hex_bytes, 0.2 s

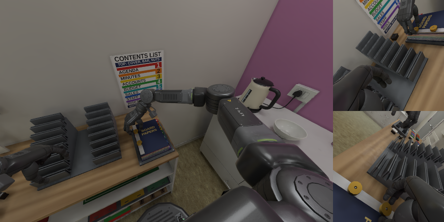R -167 499 383, 0 100 0, -91 0 -42, 31, tips 15 24 125, 24 70 126, 6 70 125, -10 40 66, -21 39 60. L -390 415 155, 0 100 0, -10 0 -99, 62, tips 15 -8 124, 24 -85 125, 6 -85 125, -10 -41 66, -21 -39 60. Base. Camera 577, 1 67 74, 100 -1 0

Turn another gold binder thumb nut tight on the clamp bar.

800800800800800800C9980183A8008007C88008007C47FF8008008008008008008008008008008008005A5800800800800800800800800800800800800800800800800800800
